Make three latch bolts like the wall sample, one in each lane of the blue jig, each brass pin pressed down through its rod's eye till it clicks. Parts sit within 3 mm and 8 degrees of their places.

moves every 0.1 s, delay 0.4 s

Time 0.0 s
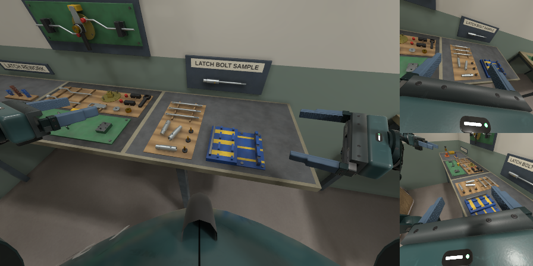C545 R551559308417524550546479586110e592607238 L429553325547530583588489454110e390595235

hold
B504502500
B513508499
B524516498
B535524497
B544529496
B547531496
B547531496
B543528496
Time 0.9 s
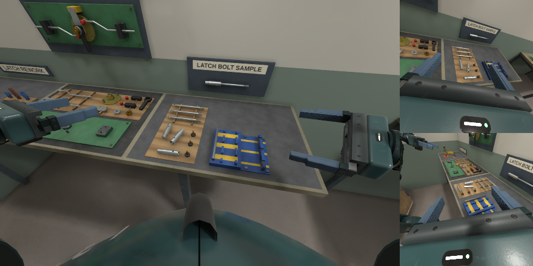C545 R551559309417523550546479586110e593608237 L429553325547530583588489454110e391595233

B536523497
B526517498
B514509499
hold
hold
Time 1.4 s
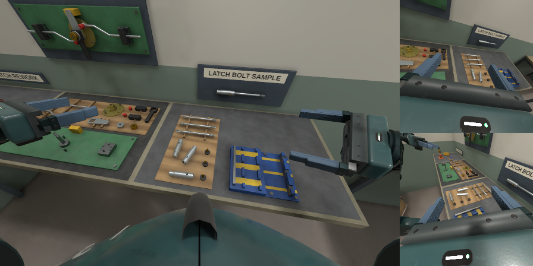C545 R552559308417524550546480586110e593607236 L429553325547531583588489454110e391595232

hold
hold
hold
hold
R506504499499500499500 L504505503498499502460
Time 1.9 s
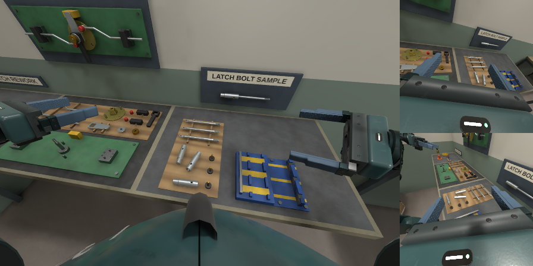C545 R551559309417524550546479586110e592607238 L429553325547530583588489454110e389595235

R515508498498499498500 L510510507495498504460
R527515496496498497500 L517517513492497506460
R537522494494496495500 L523525517489496508460
R543526493492495492500e525484485 L527529517487495509460
R545527493491494490500e535475482 L528531516486494509460e495484544
R543525494490494489500e540468480 L529532514486494509461e510495549
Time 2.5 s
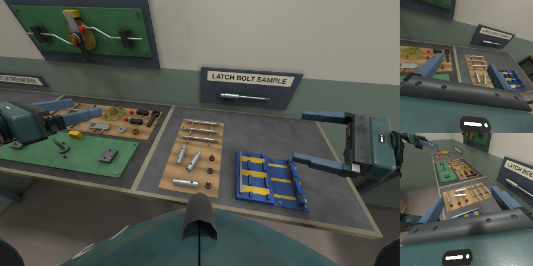C545 R555561308417526549545480587110e593607237 L431555327545535582589490456100e388593236

R540523494490494489500e539464483 L532534512486494508500
R537522494490493488500e537460487 L534535508487495507500
R535521495490492487500e535456490 L536537503488496506500
R530518496491492487500e530456494 L535537496491496505500
R527516496492493488500e523464499 L535537491493497504500e525512515
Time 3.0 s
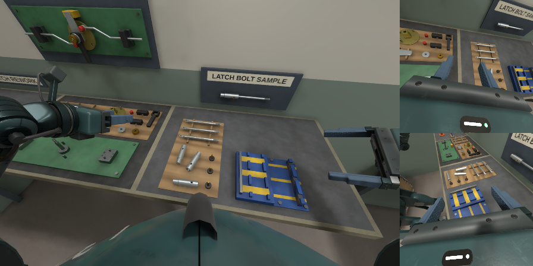C545 R577574305418544536534488593110e607597228 L445571336530559575594495466055e384585256

R520511497495495491500e513479502 L535535491494497503500e515502516
R512507498497497495500 L534533494495497502500e511495519
R505504499498499497500 L530529498497497501500e511496516
L525524500e511498513
R500499500 L518516501499499500500e508498510
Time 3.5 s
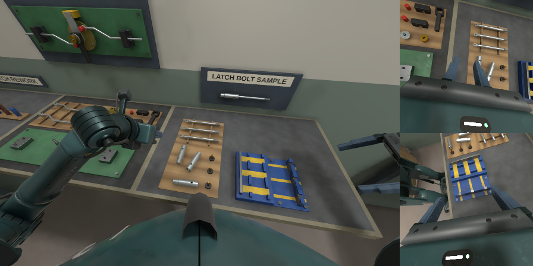C545 R595585302427567516519498598110e624575224 L464591336517575563597499475034e400591273

L511509501e505498507
L505504501e502498503
hold
L500500500
hold
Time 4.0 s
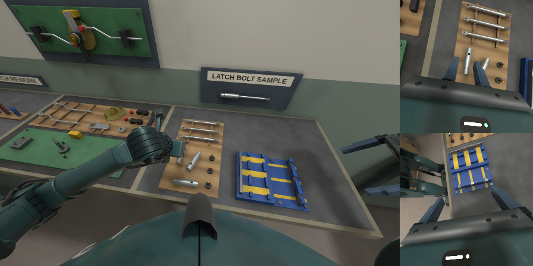C545 R598586302430571512517500599110e626572225 L479605335512579560598501480034e406589281

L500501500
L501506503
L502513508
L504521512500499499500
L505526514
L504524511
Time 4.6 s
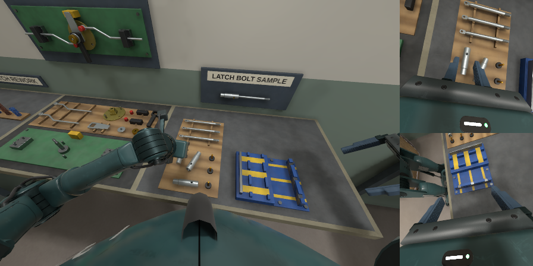C545 R598586302430571512517500599110e626572225 L480606336512579560598500480034e406589282

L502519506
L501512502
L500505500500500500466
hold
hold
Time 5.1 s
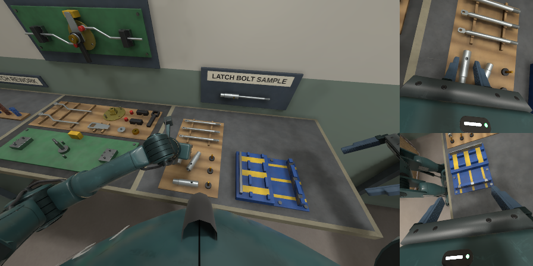C545 R598586302430571512517500599110e626572225 L482618342512579560598500481034e408592279

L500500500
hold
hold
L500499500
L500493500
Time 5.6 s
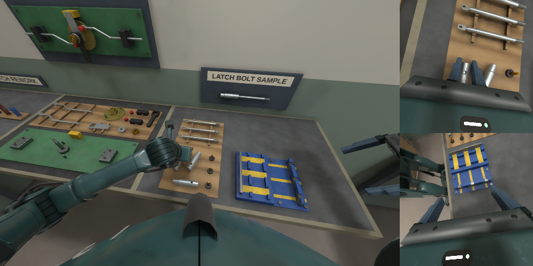C545 R598586302430571512517500599110e626572225 L482620342512579560598500481021e408592279

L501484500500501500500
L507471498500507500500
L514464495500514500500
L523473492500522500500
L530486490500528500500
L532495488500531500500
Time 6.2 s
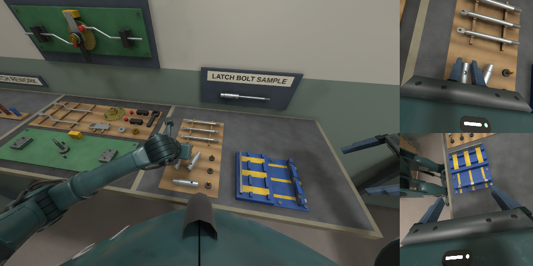C545 R598586302430571512517500599110e626572225 L483613341515579560597500476021e408590281

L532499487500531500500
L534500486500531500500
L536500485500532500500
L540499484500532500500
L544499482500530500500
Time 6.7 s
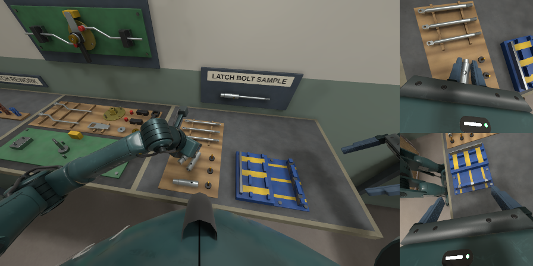C545 R598586302430571512517500599110e626572225 L499606336541579545574500432021e409585287

L547499480500527500500
L549499480500524500500
L550499480500521500500
L548501481500518500500
L542504483500517500500
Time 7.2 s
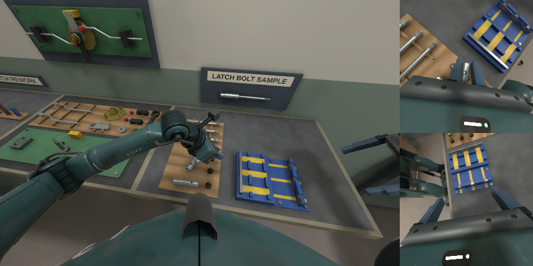C545 R598586302430571512517500599110e626572225 L519606328559579519530500405021e416582294

L534507487500516499500
L523507491500512499500
L512505495500507500500
R500500500 L505502498
hold
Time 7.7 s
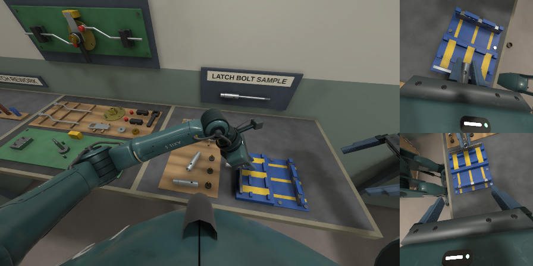C545 R598586302430571512517500599110e626572225 L544607318561579496494500400021e438580300

hold
hold
L500504500
L501508500
L501512500
L500512500501500500500
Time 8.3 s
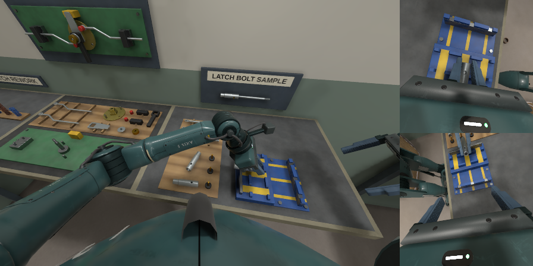C545 R598586302430571512517500599110e626572225 L549609316561579490484500401021e445580301

L500511500
L499509500
hold
hold
L500500500
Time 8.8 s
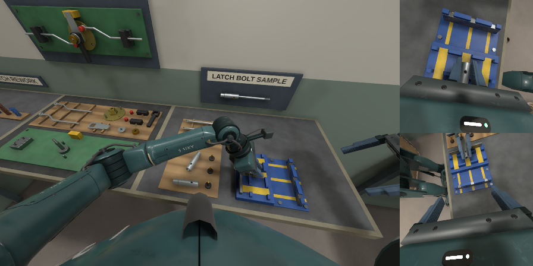C545 R598586302430571512517500599110e626572225 L550614316561579491484500401022e445581300

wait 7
L500500500500500500513
hold
hold
hold
hold
L500497500
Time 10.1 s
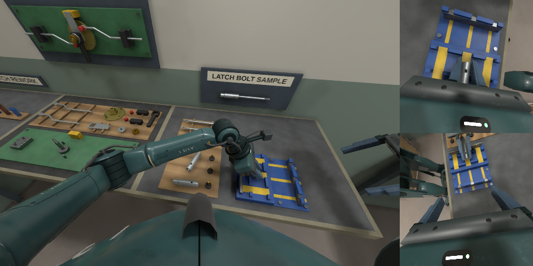C545 R598586302430571512517500599110e626572225 L550615316561579491484500401021e445582299

L500492500
L496481499
L489471499
L475474498
L461487496499500499500
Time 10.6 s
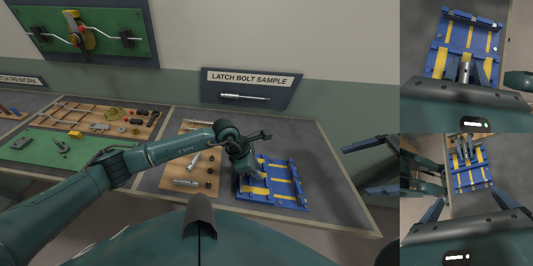C545 R598586302430571512517500599110e626572225 L550614316561579491484500401034e445582299

L453496495499500498500
L451500495499500498500
L452501495
L452502495500500498500
L451502495500499498500
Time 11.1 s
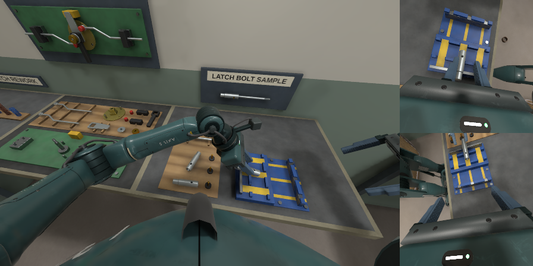C545 R598586302430571512517500599110e626572225 L537604315562578491485500401034e435579301

L451502495499499498500
L453504495
L454507495499500499500
L459509495
L467511496
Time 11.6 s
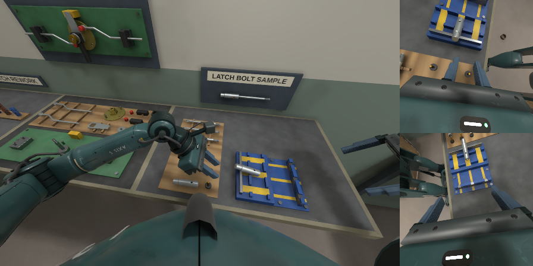C545 R598586302430571512517500599110e626572225 L510604312565575491486501401034e409580291

L477510498
L485507499
L492504500500500500500
hold
hold
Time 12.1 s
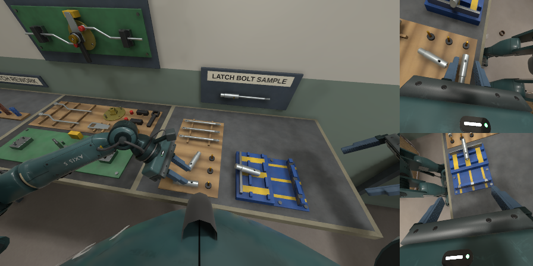C545 R598586302430571512517500599110e626572225 L488609310566575491486500401034e389576277

L500501500
L503504500
L507508499
L511514499
L513517500500499500500
L510517500
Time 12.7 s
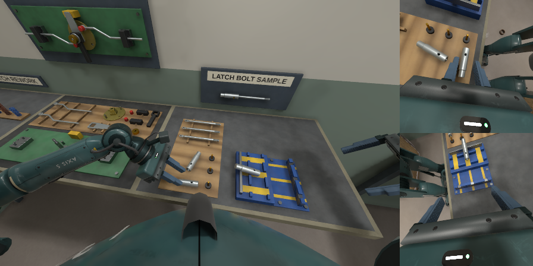C545 R598586302430571512517500599110e626572225 L485610310566574491486500401034e386576274

L505514500
L502509500
L501505500
L500502500
hold
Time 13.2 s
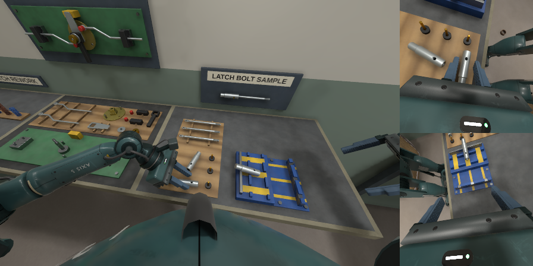C545 R598586302430571512517500599110e626572225 L490617309566575491487500401034e390580275

L499500500500500500466
hold
L500500500
hold
L500499500
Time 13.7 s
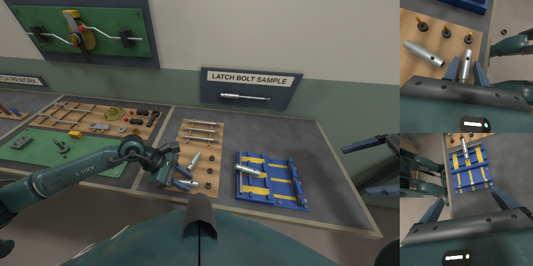C545 R598586302430571512517500599110e626572225 L491620309566574491487500401034e391581274

L500493500
L501484500
L506472499
L514464498
L529472496500501500500
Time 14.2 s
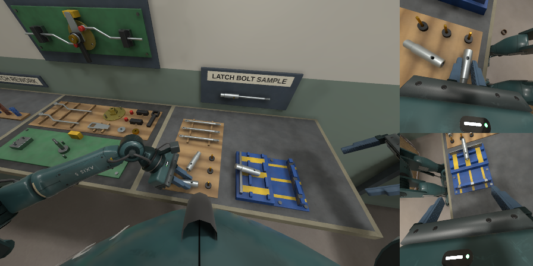C545 R598586302430571512517500599110e626572225 L491620309566575491487500401021e391581274

L543487494
L550496494
L551498494
L550499493501501500500
L551499493
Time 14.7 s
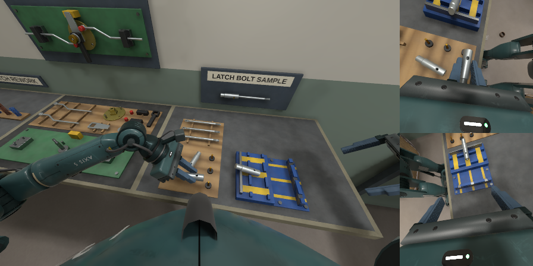C545 R598586302430571512517500599110e626572225 L498607308566575491487500401021e395579281

L550500494
L548501494500501499500
L542505494
L533508496
L522507497
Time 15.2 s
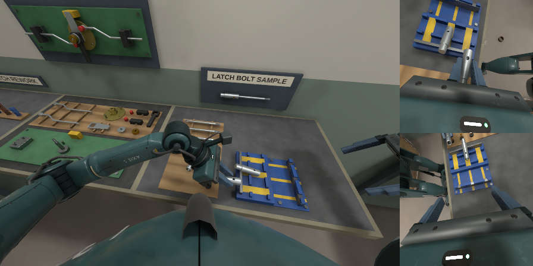C545 R598586302430571512517500599110e626572225 L525606305566575490485500401021e419584293

L513505498
hold
L501500500
hold
hold
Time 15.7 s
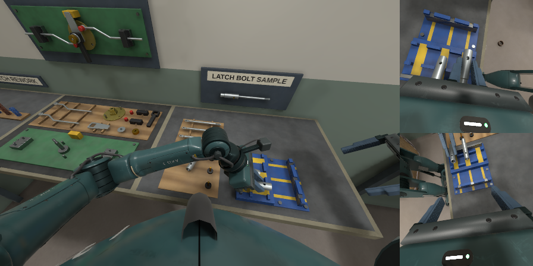C545 R598586302430571512517500599110e626572225 L546609302566574489484500401021e438586296

L500504500
L500508500
L500511500
L500512500
L500510500
L500506501
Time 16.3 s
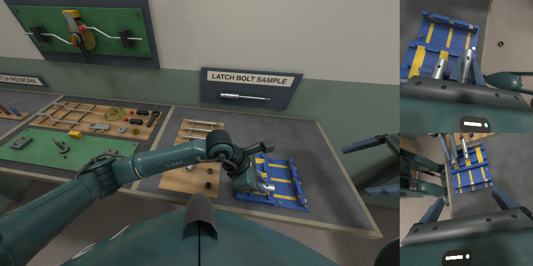C545 R598586302430571512517500599110e626572225 L547610302566574490484500401021e439586296

L500503501
hold
hold
L500500499500500500513
hold
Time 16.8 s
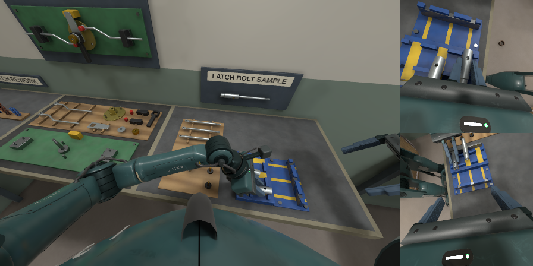C545 R598586302430571512517500599110e626572225 L548615302566574490484500401021e439588294

hold
hold
hold
hold
R499500500500500500460 L500499501
R493501503500503500460 L500493501
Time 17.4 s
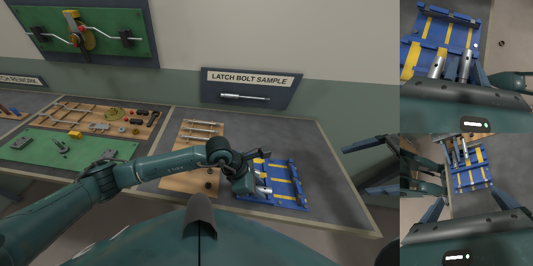C545 R598586302430571512517500599110e626572225 L548616302566574490484500401034e439588294

R485503507500507499460 L498484500
R473505513500513498460 L490472502
R462506518499519497460 L478466505
R455507521499523497460 L464474509
R453507522499524497465 L454485512e461494496
R452507521499524497500 L449492513e456496491
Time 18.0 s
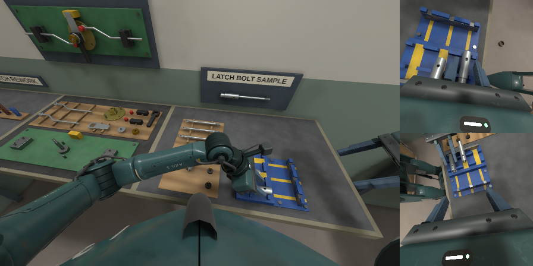C545 R593587304432572517524500597082e625573224 L547611302566574490484500401034e439587295

R453506520499524497500 L449493512e456494489
R460505515499521498500 L457494510
R467504511499517499500e508483532 L465495509
R472505510498515499500e498505535 L470496508
R470506510498517499500e479538541 L467496509
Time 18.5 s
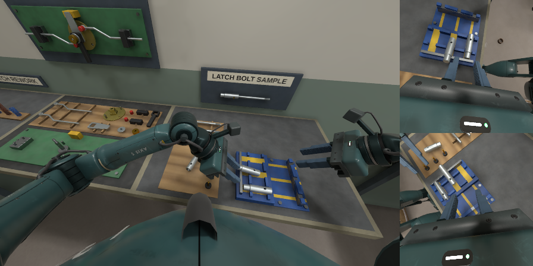C545 R569591315449576540562500579037e626573226 L525600308566574490485500401034e421582296

R463507511498520499500e461556551 L460495511
R457506511497522499500e450551559 L455494511
R453506510497523499500e443537563 L451494512
R450507507497525499500e441521564 L449493513
R451508504496525499500e441507561 L449493513
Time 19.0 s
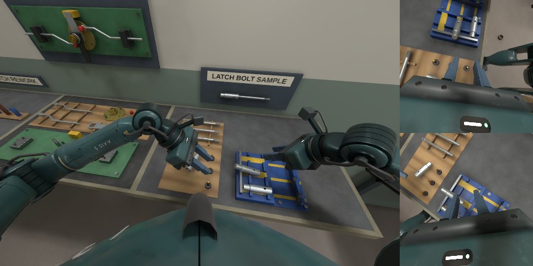C545 R550595320467579551584500554034e625574245 L504597313566574490484500401034e404578289

R452508501496525499500e441498555 L450493513
R455507499496522500500e448487549 L455494512
R457506498497520501500e460466550 L458494511
R458508499497521501500e461452550 L457494510
R456509500497524501500e450452543 L453493512
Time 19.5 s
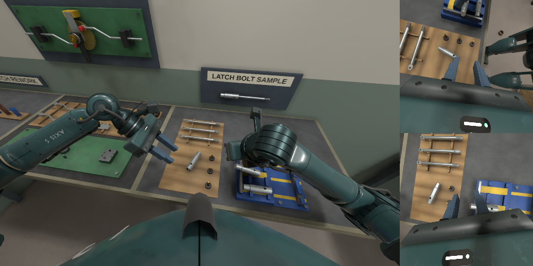C545 R525598325493583555599500513034e596591278 L477593319566574490485501401034e387571278

R457510501497522501500e448467527 L455494512
R463510503498519501500e453483512 L461495511
R474508503499514502500e466491504 L472496508
R483506502499508501500e479494502 L481498504
R492503501500504501500e490497501 L491499502
